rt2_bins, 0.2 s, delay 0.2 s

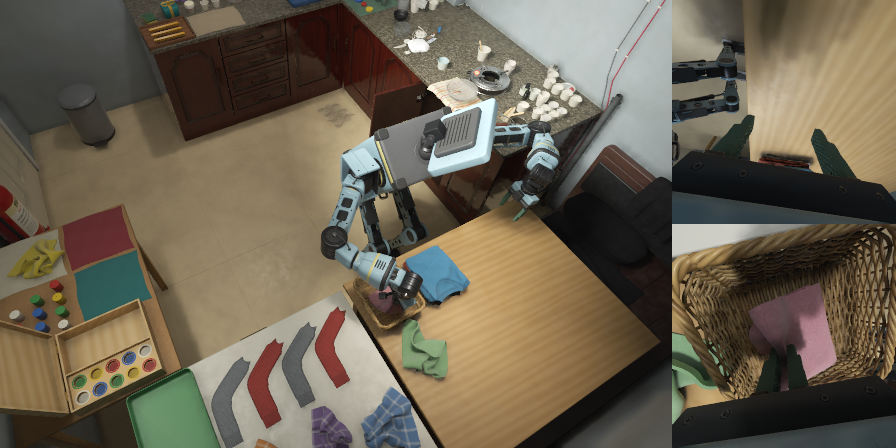R 545 -329 828, -19 0 -98, -98 -3 19, 10. L 430 283 908, 0 -34 -94, 100 0 0, 79. Base. Camera 1044 -883 2361, -49 27 -83, 45 89 3

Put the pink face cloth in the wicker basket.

0 132 128 126 127 129 128 241 128 128 128 128 128 128 71 128 128 128
